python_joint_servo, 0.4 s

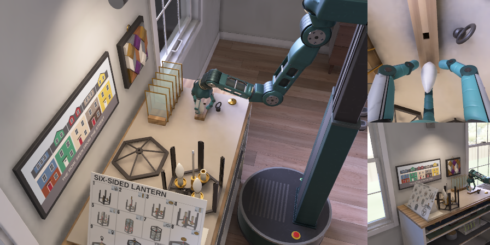R joints -8 13 98 -28 -78 -137, 513 6 892, 6 0 -100, -80 60 -5, 48, tips 0 -32 153, 28 16 153, -28 16 152. Torso joints 753. Base. Camera 174 1265 2116, 23 -66 -71, -95 -30 -3
arm.servo_j([-0.133, 0.220, 1.703, -0.487, -1.353, -2.390])
arm.gripper.move(0.048)
arm.move_thumb(0.000, -0.032, 0.153)
arm.move_index(0.028, 0.016, 0.153)
arm.move_middle(-0.028, 0.016, 0.152)
torso.move(0.753)
base.move(0.000, 0.000, 0.000)

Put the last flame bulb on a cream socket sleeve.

arm.gripper.move(0.032)
arm.move_thumb(0.000, -0.021, 0.153)
arm.move_index(0.021, 0.011, 0.153)
arm.move_middle(-0.022, 0.013, 0.152)
